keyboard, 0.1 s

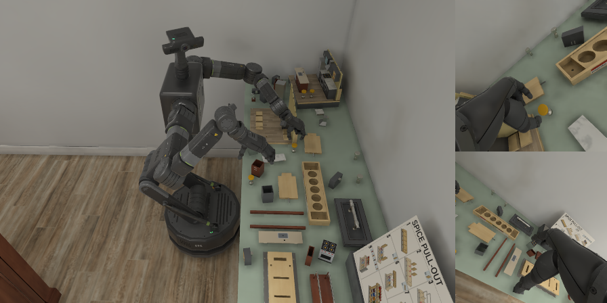R 74 903 903, 0 100 0, 100 0 -5, 96, tips 15 -12 123, 21 106 124, 4 106 125, -13 107 122, -28 104 102. L 323 1223 1360, -1 100 0, -100 -1 6, 28, tips 15 -17 124, 15 -76 125, 7 -43 74, -10 -40 66, -21 -39 59. Base. Camera 2124, -2 69 72, 100 3 0

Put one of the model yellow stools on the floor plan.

L> f5 s1
